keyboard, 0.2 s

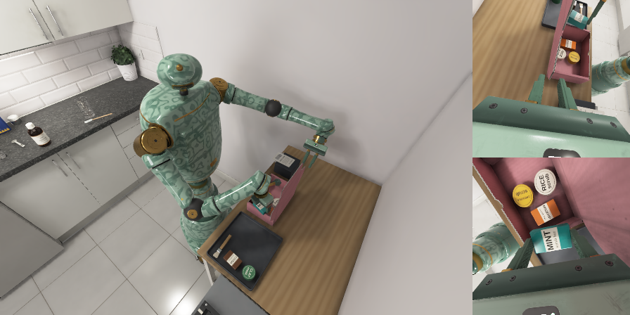R 114 880 550, 12 99 12, 63 1 -78, 73. L 357 815 746, -43 71 -55, -80 -1 60, 26. Base. Camera 1003, -1 71 70, 100 1 0

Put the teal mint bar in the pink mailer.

R> d30 w39 q4 x6
